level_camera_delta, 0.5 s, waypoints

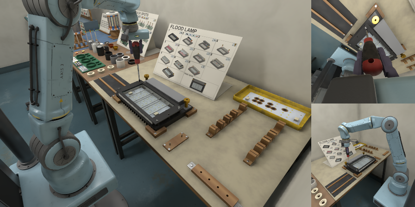R -112 281 764, 0 100 0, 100 0 8, 31. Base. Camera 499, -2 61 79, 100 3 0

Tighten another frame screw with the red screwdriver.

R498500516500613500494 B500500500
